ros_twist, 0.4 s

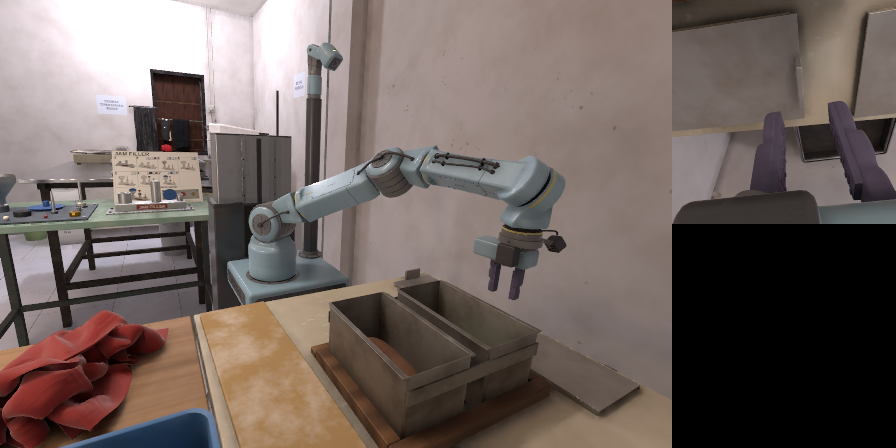R 694 238 97, 0 1 -100, -100 -7 0, 30. Base. Camera 1036 -329 354, -84 48 -24, 48 87 4

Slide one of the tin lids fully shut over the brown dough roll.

twist: {linear: {x: -0.003, y: 0.024, z: -0.074}, angular: {x: 0.00, y: -0.01, z: -0.17}}
gripper: {position: 0.030}
cmd_vel: {linear: {x: 0.000, y: 0.000}, angular: {z: 0.000}}
